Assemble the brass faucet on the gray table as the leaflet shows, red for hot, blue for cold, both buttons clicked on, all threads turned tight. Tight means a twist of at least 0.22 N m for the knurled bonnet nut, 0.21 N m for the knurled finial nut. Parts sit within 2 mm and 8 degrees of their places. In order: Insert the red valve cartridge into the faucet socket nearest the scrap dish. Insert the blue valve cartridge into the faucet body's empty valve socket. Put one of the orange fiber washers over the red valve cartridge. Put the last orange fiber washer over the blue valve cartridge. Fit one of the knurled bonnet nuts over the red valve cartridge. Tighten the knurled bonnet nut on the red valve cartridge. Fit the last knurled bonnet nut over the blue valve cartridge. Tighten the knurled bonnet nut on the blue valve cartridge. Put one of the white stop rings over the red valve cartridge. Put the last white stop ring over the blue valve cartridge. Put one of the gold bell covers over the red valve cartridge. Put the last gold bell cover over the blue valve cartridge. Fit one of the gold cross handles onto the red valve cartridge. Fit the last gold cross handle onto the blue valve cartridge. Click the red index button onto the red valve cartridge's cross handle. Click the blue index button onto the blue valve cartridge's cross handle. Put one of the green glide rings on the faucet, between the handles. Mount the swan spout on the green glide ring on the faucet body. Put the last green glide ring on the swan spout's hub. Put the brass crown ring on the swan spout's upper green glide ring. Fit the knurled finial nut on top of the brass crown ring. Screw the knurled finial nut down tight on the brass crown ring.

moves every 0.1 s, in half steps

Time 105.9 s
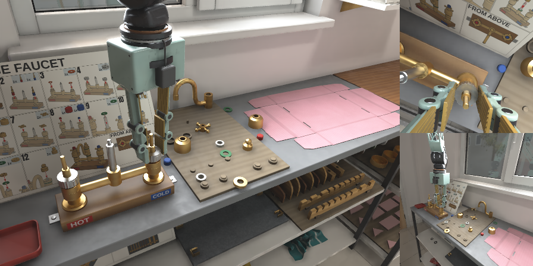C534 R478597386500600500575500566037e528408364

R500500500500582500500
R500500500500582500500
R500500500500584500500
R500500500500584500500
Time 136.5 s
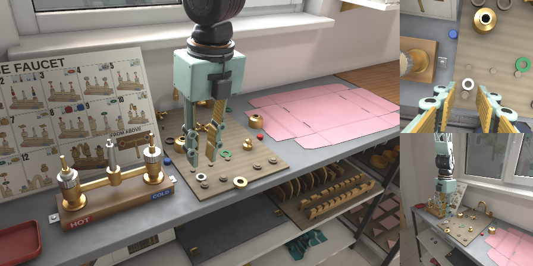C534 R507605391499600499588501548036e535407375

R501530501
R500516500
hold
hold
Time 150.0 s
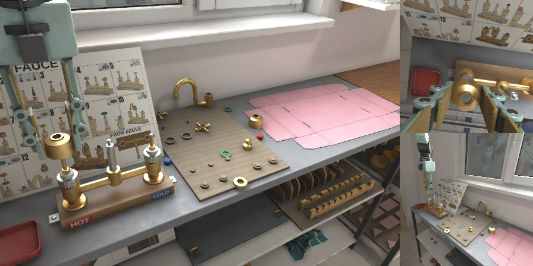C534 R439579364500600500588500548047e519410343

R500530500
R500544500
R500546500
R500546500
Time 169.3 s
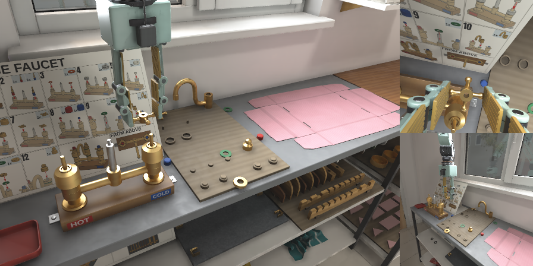C534 R469583400501600501584498554058e533405369

R431458422497504503500
R431460422499506501500
R431464419499506501500
R430466418499504501500
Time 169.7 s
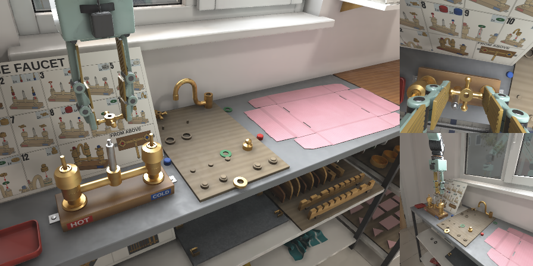C534 R455575383501600501586498550058e529403356

R428472419499504501500
R432478420
R441492432497502503500
R451504445
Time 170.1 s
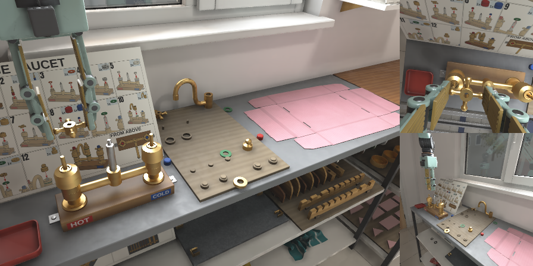C534 R442571368501600501587498549058e523405345

R468522464
R485532482
R496534496
R500526500499500501500
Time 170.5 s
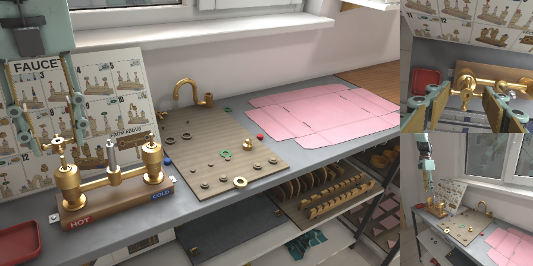C534 R439577364501600500587499549058e519409343

R501514501
hold
R500500500
hold
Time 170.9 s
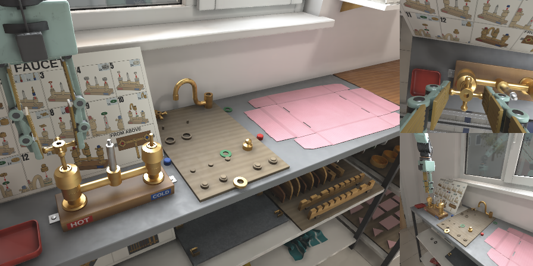C534 R438579364500600500587500549058e519410343

hold
hold
R500508500
R500518500500502500500
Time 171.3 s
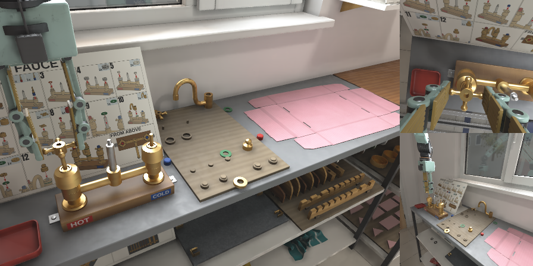C534 R438580364501600500587499549058e518411343

R500522500
R500518500
R500522500
R500528500
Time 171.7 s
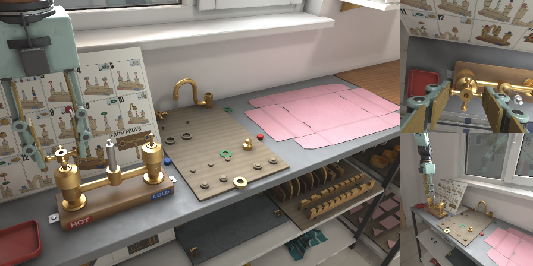C534 R439585364501600500588499548058e516413344

R500530500
R500524500
R500514500
hold
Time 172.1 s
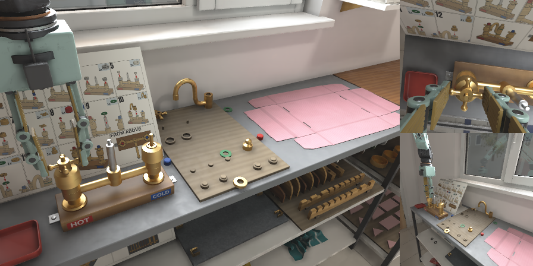C534 R438589364501600500588499548058e514416344

hold
R500500500500500500510
R500500500500500500506
hold
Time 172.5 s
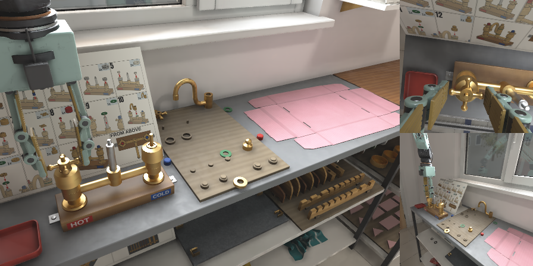C534 R438589364500600500588500548068e514416344

hold
R500492500
R500476500
R503462500
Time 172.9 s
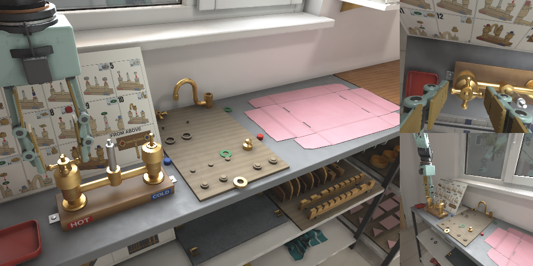C534 R438586364500600500588500548064e515415344

R510456501
R525456509
R551458520501500501500
R572466533501500501460
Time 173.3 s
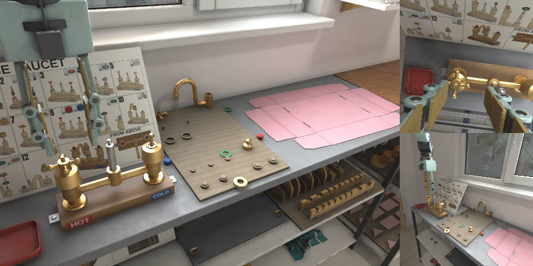C534 R446577367499600501588500548064e522406344

R586476547504500501460
R590486560504500501460
R589496567504500501460
R583502575507500501470
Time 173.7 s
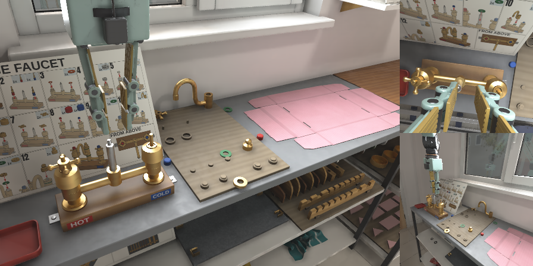C534 R464574380495600504588502548024e533396351

R576508582507500501500
R567514588507500501500
R558520595507500501500
R549524598510500501500
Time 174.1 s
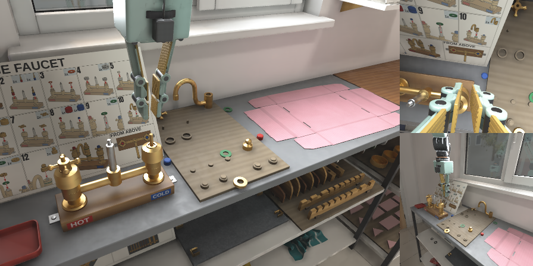C534 R478578399492599508587503549015e540394362

R539526602510500501500
R529532603508500503500
R519536605508500503500
R512538606510500504500
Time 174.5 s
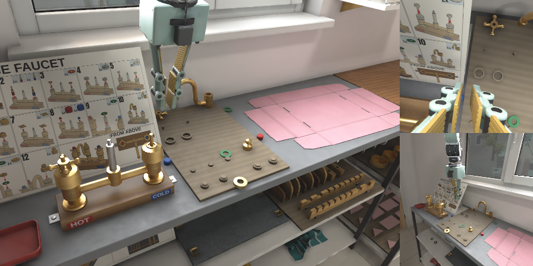C534 R483584420490599512587503549015e543399375

R504540606510502504500
R497546605510502504500
R488550602510500504500
R484552595510500504500
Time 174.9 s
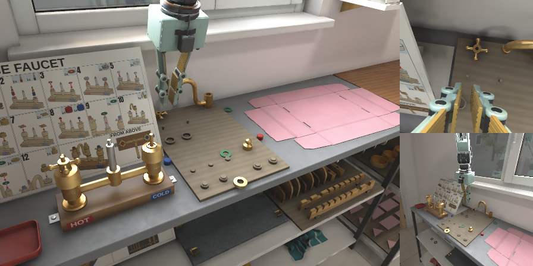C534 R482594441487598516587503549015e542409389

R481556586
R480554571507500504500
R483550548
R489542525
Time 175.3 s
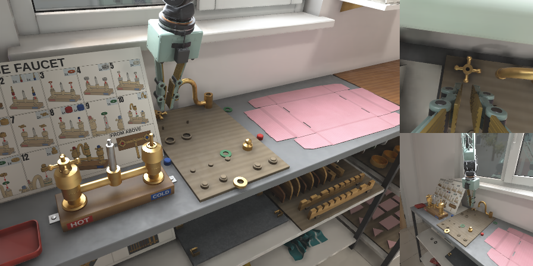C534 R479605454486597518587504549015e539421399

R490532513
R494522508
R497512503
hold
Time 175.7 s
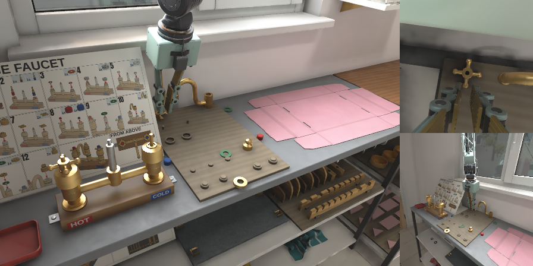C534 R478609455485597519587504549015e537425400

hold
hold
R499508501
R496518501
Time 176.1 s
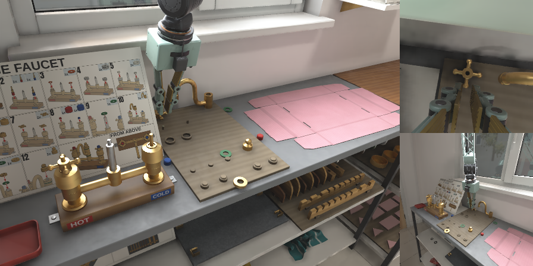C534 R478610455485597519587504549016e537426400

R494528503
R493532504
R494530506
R494526506
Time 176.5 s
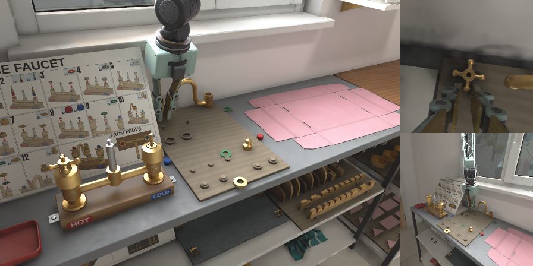C534 R476616456485597519587503549015e534431402

R499516504
R500512503
R500508500
hold
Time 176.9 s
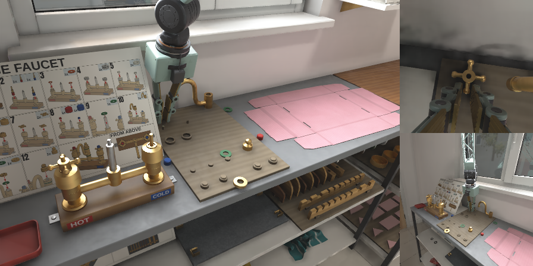C534 R476619456485597519587504549015e533433403

R500500500
R500500500501500499484
R500500500
R500500500500500500500
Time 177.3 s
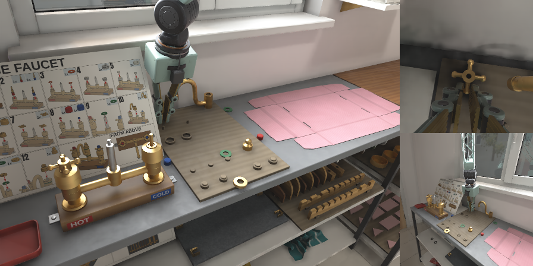C534 R476619456486597520587503549010e533434403

hold
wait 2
R500500500
hold
hold
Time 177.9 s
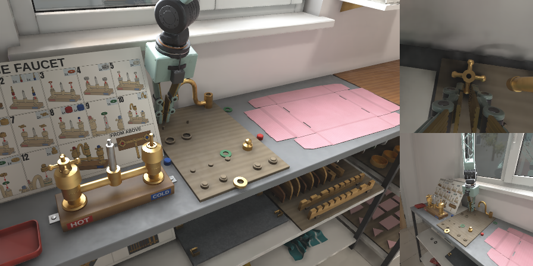C534 R476619456485597520587503549010e533434403

R513500493
R524500485
R533500479
R534500480
